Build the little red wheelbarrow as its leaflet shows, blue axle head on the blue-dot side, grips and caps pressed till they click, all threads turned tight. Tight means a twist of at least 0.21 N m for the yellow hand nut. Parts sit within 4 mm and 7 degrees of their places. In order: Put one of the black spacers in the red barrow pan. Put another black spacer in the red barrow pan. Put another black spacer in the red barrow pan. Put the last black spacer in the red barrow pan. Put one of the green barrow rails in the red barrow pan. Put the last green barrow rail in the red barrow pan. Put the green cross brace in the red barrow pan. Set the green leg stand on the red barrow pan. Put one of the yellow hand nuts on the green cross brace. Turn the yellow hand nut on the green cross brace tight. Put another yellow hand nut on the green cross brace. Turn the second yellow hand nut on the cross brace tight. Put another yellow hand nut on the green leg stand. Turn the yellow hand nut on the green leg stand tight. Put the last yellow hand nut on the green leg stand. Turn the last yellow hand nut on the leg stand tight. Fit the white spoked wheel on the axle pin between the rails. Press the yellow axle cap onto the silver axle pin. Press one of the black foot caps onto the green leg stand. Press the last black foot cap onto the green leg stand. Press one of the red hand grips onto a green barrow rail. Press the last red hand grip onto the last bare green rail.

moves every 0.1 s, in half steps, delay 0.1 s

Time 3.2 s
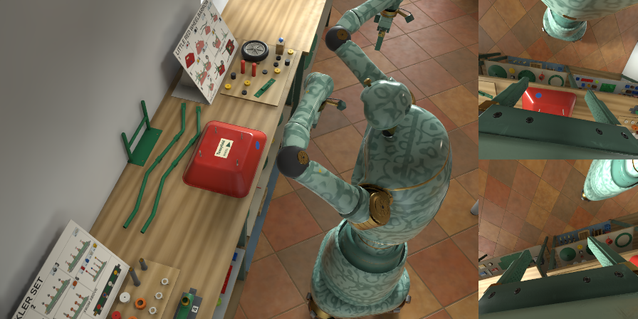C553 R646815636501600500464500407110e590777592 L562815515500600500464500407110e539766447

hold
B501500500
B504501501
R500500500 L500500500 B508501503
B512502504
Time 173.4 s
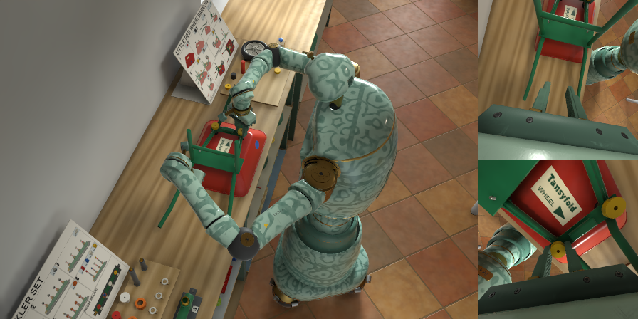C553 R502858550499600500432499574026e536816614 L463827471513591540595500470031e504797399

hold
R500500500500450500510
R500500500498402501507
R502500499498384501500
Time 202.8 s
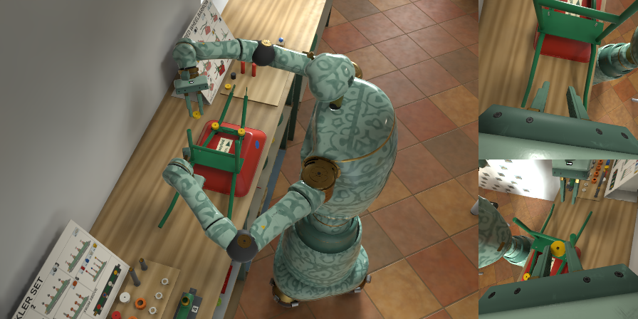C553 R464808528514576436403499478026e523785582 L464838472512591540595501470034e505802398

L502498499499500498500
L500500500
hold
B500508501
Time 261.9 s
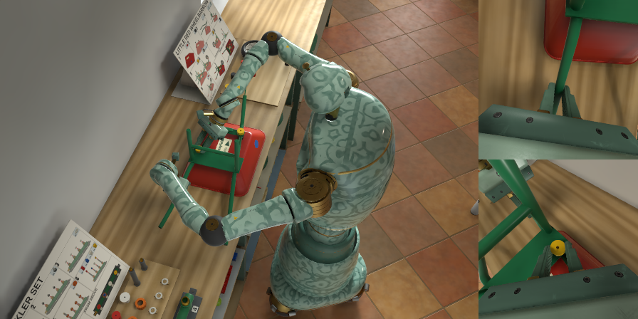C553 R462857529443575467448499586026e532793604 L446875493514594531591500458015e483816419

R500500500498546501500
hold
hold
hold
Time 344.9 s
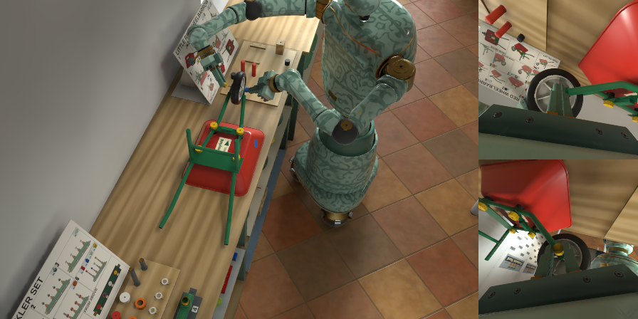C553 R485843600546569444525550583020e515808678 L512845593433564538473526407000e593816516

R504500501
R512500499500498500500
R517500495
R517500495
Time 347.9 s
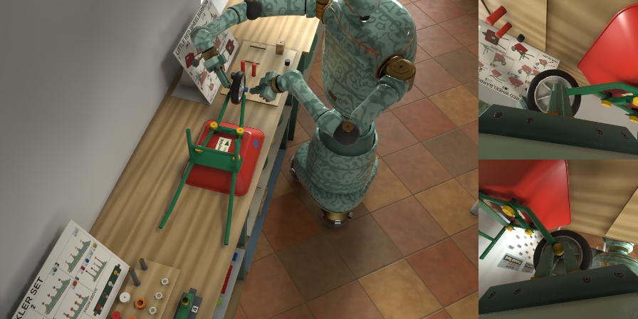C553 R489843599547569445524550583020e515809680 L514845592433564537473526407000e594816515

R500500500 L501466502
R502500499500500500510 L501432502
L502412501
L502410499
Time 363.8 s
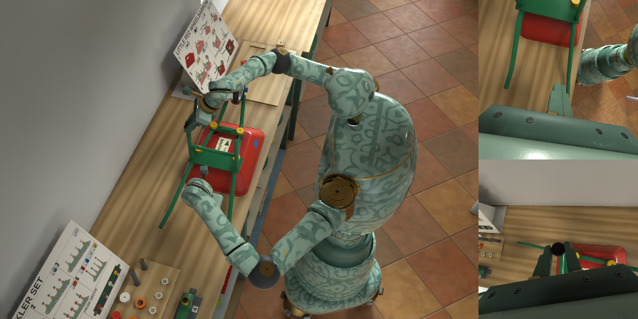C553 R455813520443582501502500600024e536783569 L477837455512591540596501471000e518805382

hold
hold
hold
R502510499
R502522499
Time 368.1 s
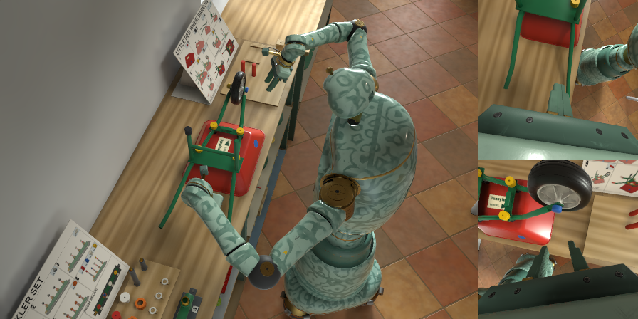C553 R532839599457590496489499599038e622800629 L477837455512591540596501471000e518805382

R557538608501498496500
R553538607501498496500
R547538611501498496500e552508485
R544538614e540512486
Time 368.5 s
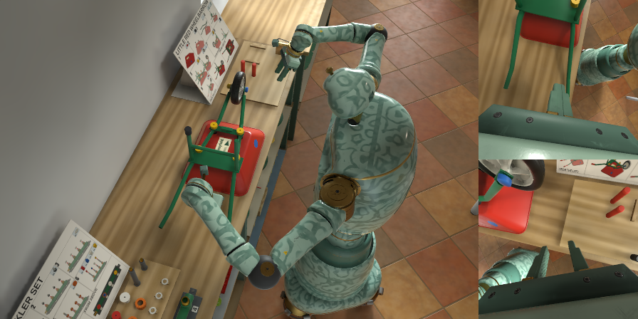C553 R544848623460592495487500599038e638802625 L477837455512591540596501471000e518805382

R538538616501500498500
R534538615
R528538617
R525538620502500499500
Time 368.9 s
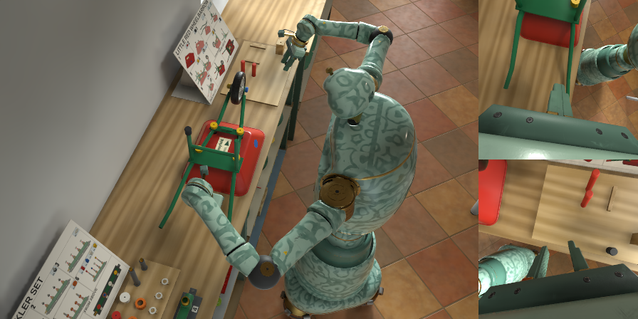C553 R552856648461592495487500599038e640803624 L477837455512591540596501471000e518805382

R523540620
R521544619502500499500
R518552611
R516560595
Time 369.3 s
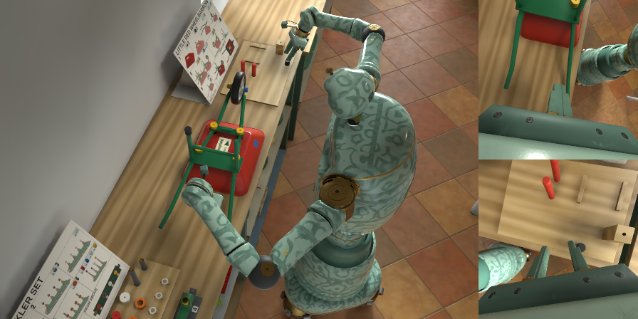C553 R557866673462592495486500599038e630803627 L477837455512591540596501471000e518805382

R509562560
R503558524
R499536504
R498512499
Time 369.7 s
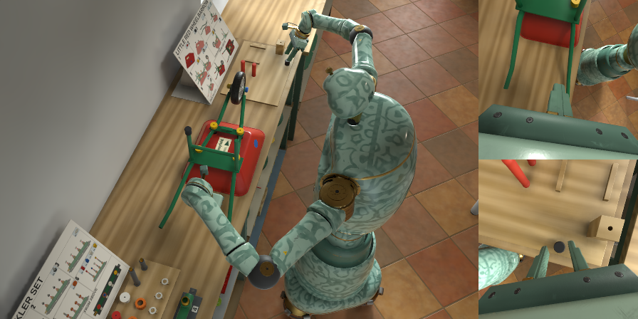C553 R559877681462593495486499599038e622806629 L477837455512591540596501471000e518805382

hold
hold
hold
R500500500
R500508500
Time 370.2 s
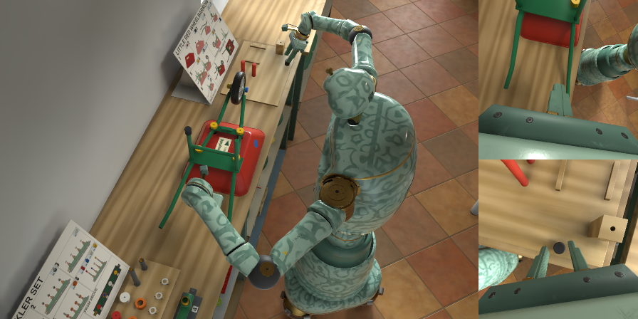C553 R559877681462593496486499599038e622806629 L477837455512591540596501471000e518805382

R499520498
R499526498
R500526500
R500518500
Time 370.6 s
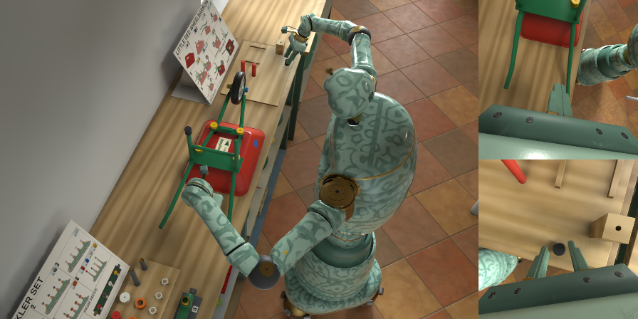C553 R558882681462593496486499599038e620807629 L477837455512591540596501471000e518805382

hold
R500500500500500500462
hold
hold
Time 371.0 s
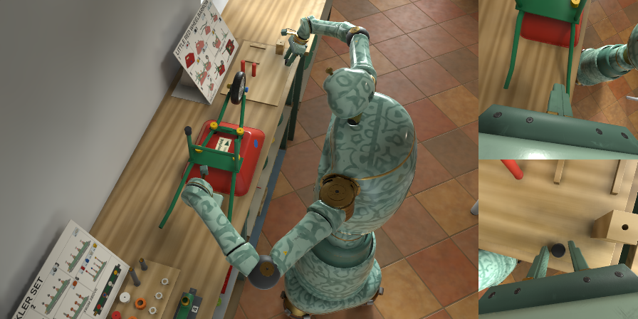C553 R558884681462593496486499599025e620807629 L477837455512591540596501471000e518805382

hold
R499476498
R499436496
R493410477500496500500
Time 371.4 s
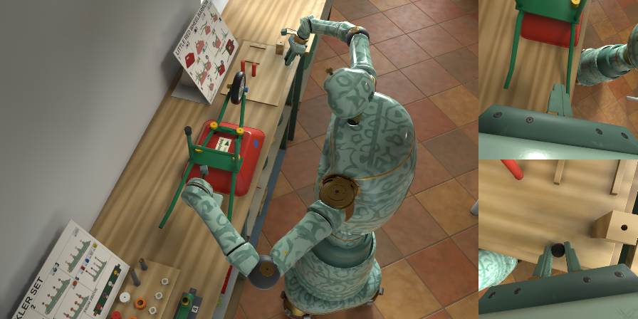C553 R558880681462593496486499599024e622806629 L477838455512591540596500471000e518805382

R482408441499490498500
R471418410499486498500
R464432394499484498500
R462444386499484498500
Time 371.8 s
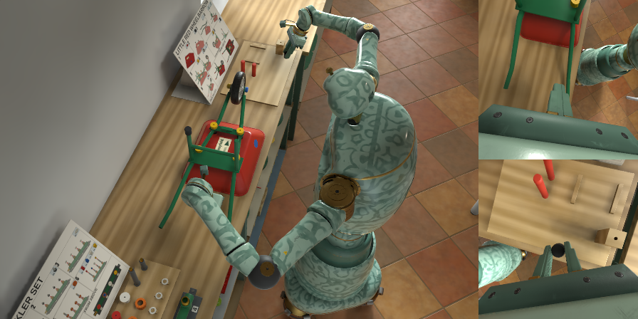C553 R553862668463593494479498598024e632802627 L477837455512591540596501471000e518805382

R461450382499482498500
R460454380499482498500
R460456378498482499500
R460456378498482499500
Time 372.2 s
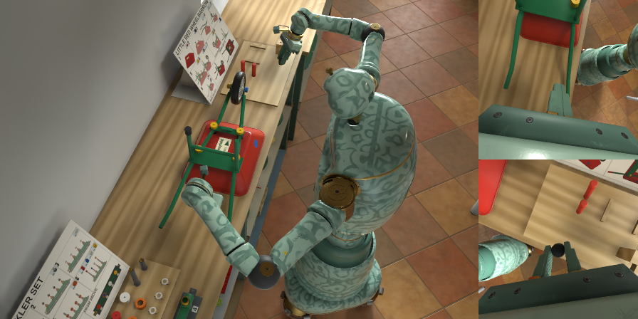C553 R545851643465593491468497595024e632801627 L477837455512591540596500471000e518805382

R460456380498482499500
R460456378498482499500
R460456380498482499500
R460454380500482500500e434488511 Le498500501
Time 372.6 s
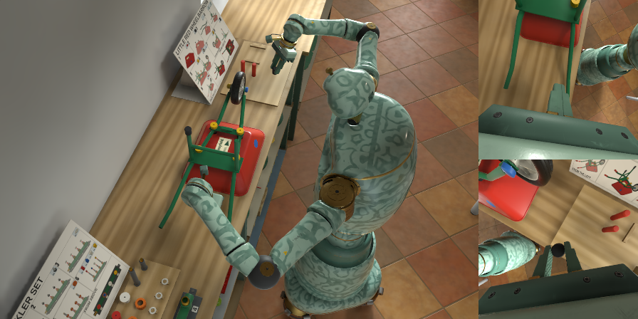C553 R536842618467594486456498590024e624801629 L477837455512591540596501471000e518805382

R460454380500482500500e425480508
R461454382498482501500e420476505
R463456382498482499500
R461454382498482501500
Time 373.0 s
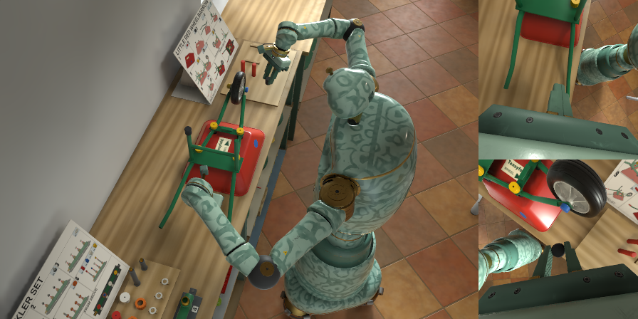C553 R527832592470594482445498583024e606796630 L477838455512591540596501471000e518805382

R461456382498482501500
R461456382498482501500
R461454382498482501500
R462454384498482501500
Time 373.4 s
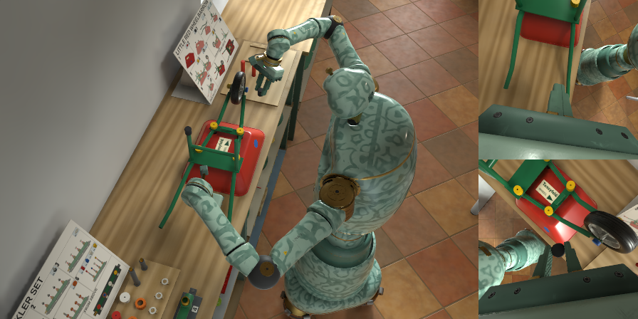C553 R518822567473594478435499576024e583790624 L477837455512591540596501471000e518805382

R461454382498482501500e399460442
R461454382497484503500e407458434
R461454382497484503500
R461456382497482503500
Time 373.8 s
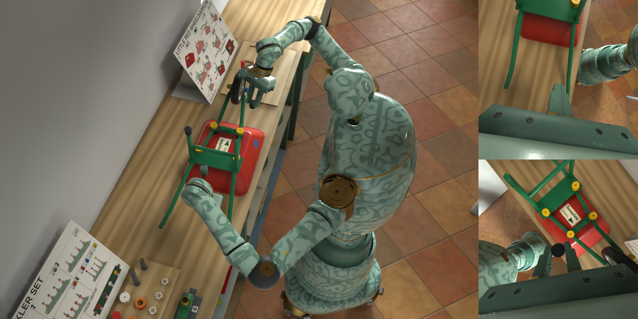C553 R510812542475593474426499567024e562781610 L477838455512591540596501471000e518805382

R459456383497482503500
R459462383497482503500
R459472381497482503500
R467500403499486502500
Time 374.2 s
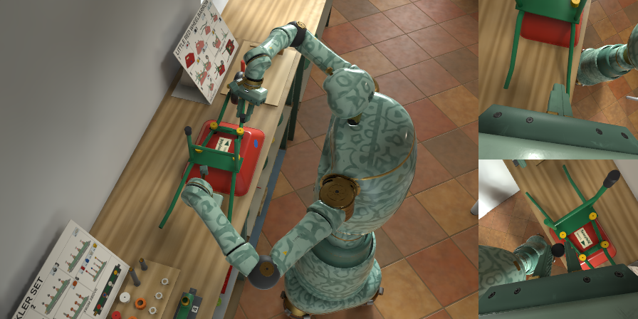C553 R501804516479593470417499556024e547775589 L477837455512591540596501471000e518805382

R482536447
R493544483
R498526501496500501500
hold
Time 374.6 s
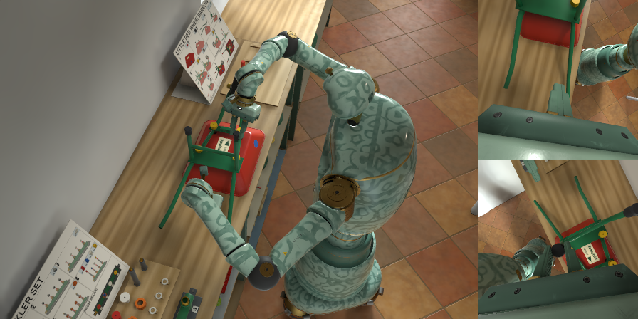C553 R497810506479593468415499552024e543778585 L477838455512591540596501471000e518805382

hold
R502498499
R502504499
R502512501502498499500
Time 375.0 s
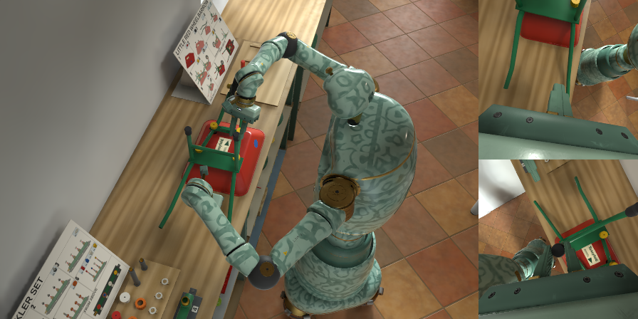C553 R497810506479592468415499552024e543778585 L477837455512591540596501471000e518805382

R501518502
R500516500500500500500
R500510500
R502504499
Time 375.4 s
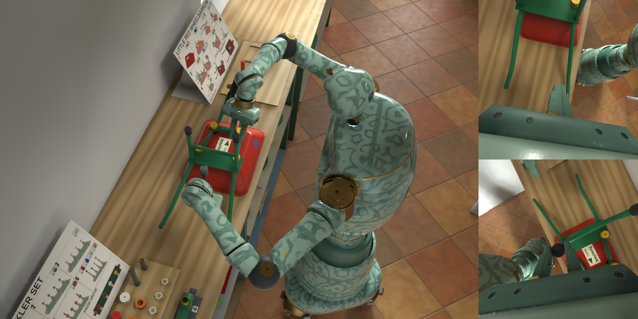C553 R497813506479593468415499552024e543780585 L477838455512591540596501471000e518805382

hold
hold
R502510499
R502522499
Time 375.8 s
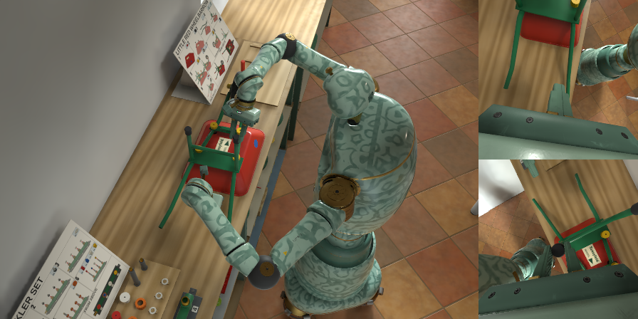C553 R497815506479593468415499552024e543781586 L477837455512591540596501471000e518805382

R502524499
R502516499
R501512498
hold
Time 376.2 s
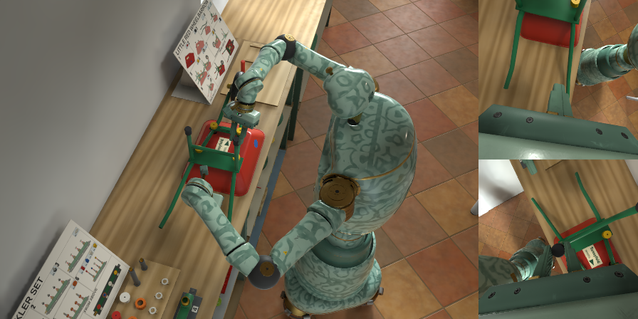C553 R497817506479592468415499552024e543782586 L477837455512591540596501471000e518805382

hold
R501502498
R501494498
R501492498
hold
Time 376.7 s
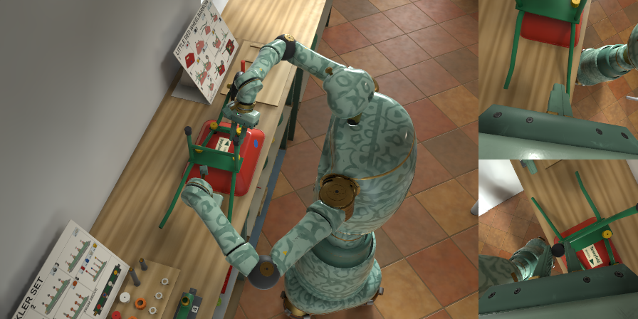C553 R497817506480593468415499552024e542782586 L477838455512591540596500471000e518805382

hold
hold
R502496499 L504484536501470481500
R502498499500500500514 L505470574502440464534
L506462598501424454500
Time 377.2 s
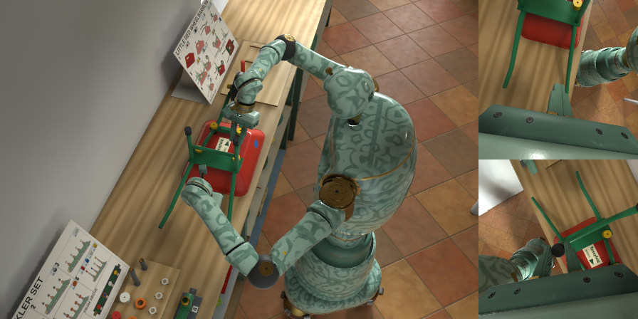C553 R497817506479593468415499552024e542782586 L477835460514590542599492485000e514805386

L506458605500418450500
L505456609498414444500
R502496501 L505456609498416442500
R507464508 L506456611497418440500
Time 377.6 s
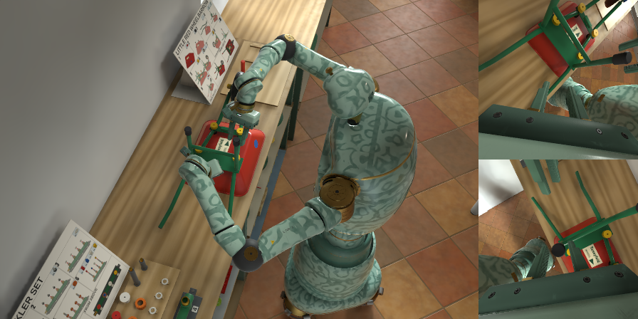C553 R497817506480593468415499552038e543781586 L478827483519584552579456542034e504807402

R515434523500504500500 L505456609496420438500
R538452558501510498500 L505454609496420437500
R561490593503516495496 L505454609495422435500
R570518611503518495500 L504456612495424433500
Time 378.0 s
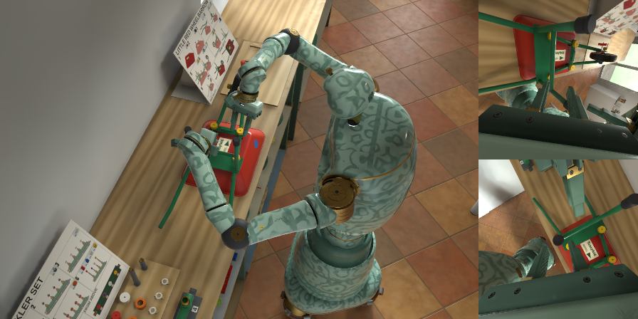C553 R503808515479593470417500556038e550777595 L479817506523576561516435574034e498808420

R570532611503518495500 L504456612494426431500
R566538610503518495500 L503454610494428429500
R562540611504518493500 L503454608493430427500
R555542617504520493500 L503454608492432425500
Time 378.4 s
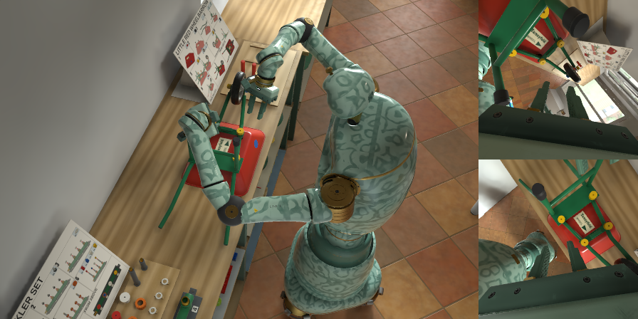C553 R517815538477594474426501567034e568783615 L479808530525566571445450566034e496807440

R548542619504520493500 L503458603492436425500
R540542620505520494500 L503464589495448435500
R534542621505520494500 L501470568496460451500
R527542621503520495500 L500484535498476473500
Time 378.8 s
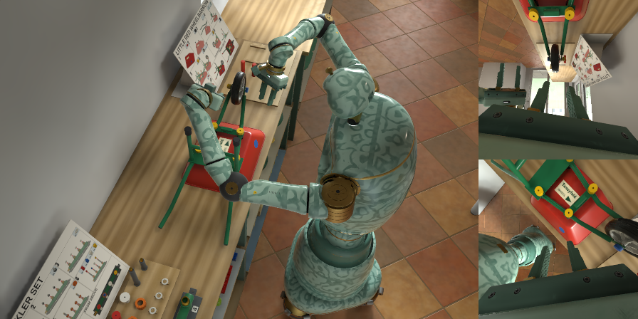C553 R526823564478595479437502577034e590791627 L480800551525557578407493536034e498804456

R522542625503520495500 L499494511
R516542625505520494500 L498498501502498499500
R511542628505522496500
R506544627505522496500
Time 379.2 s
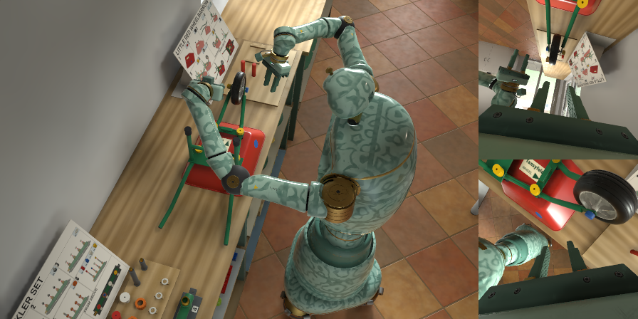C553 R530832591478596484449503586034e608797630 L480798554524556580404500529034e499804457

R500542627505522496500
R492542628505520496500 L501500498
R485542627505520496500
R477542628504520499500
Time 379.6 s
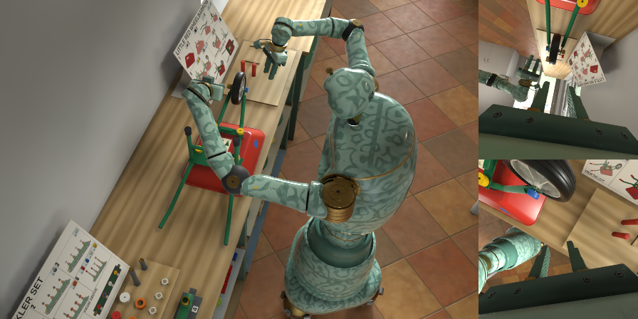C553 R530841618478597489463502593034e613800630 L480798554524555580404500529034e499805457

R470542626504520499500
R465542623506520498500
R463544621506520498500e439500497
R463554615506518498500 Le502504506
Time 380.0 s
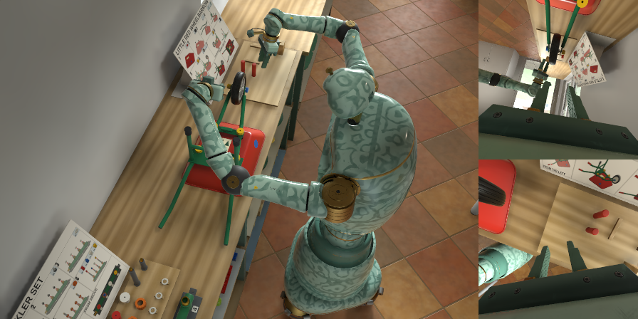C553 R524850645479598494476501597034e604801630 L480798554524556580404500529034e499804457

R467560601506516500500
R480568566504512501500
R491564528
R500540506
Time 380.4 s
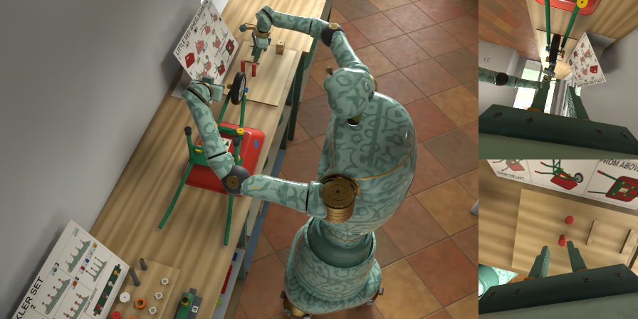C553 R518863662479598497486500599034e593805628 L480799554524556580404500529034e499805458

hold
hold
hold
R502514499 L506518513
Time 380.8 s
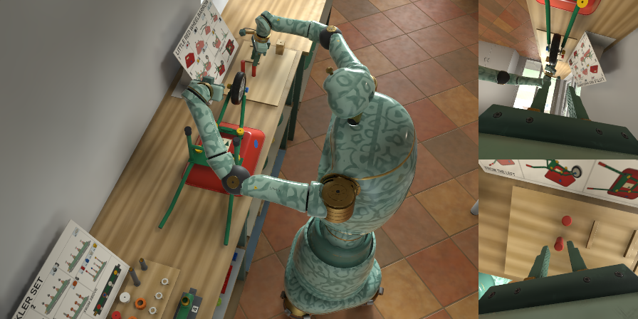C553 R518866662479598498486499599034e593806628 L480798554524556580404500529034e499805458

R502526499 L510536526
R500530500 L510546528
R500522500 L509546522
R499512498 L506536515
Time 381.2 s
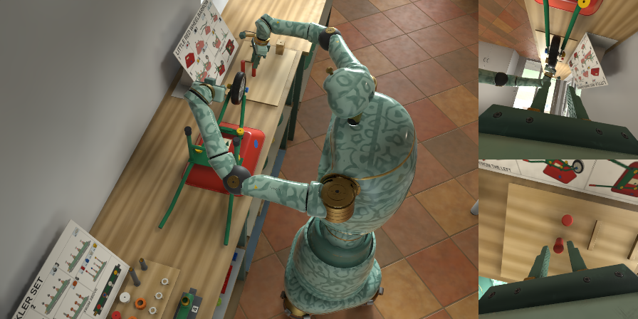C553 R518872663479598498486499599034e592808628 L481806559524556580404500529034e500810461

R499502498500500500466 L504522507
L503510503
R502498499
hold
